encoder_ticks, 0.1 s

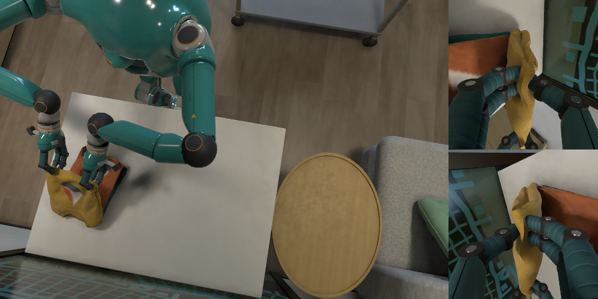R joints 123 57 -96 123 -133 71 105, 565 -59 163, 73 10 -68, -68 0 -73, 2, tips 0 -10 146, 12 9 145, -12 9 147. L joints 116 58 -88 124 -133 76 100, 563 72 160, 72 -8 -69, 69 0 72, 2, tips 0 11 145, 12 -9 145, -12 -8 146. Torso joints 405. Base. Camera 491 511 1179, -19 -9 -98, -39 92 -1
3449,2692,959,3445,536,2855,3238,2,0,-10,146,12,9,145,-12,9,147,3370,2711,1046,3454,531,2908,3187,2,0,11,145,12,-9,145,-12,-8,146,405,0,0,2048

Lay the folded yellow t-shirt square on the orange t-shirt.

3448,2684,941,3471,509,2874,3278,0,0,22,125,12,-14,134,-12,-17,133,3367,2707,1031,3481,506,2923,3218,0,0,-20,126,12,14,133,-12,16,133,405,0,0,2048
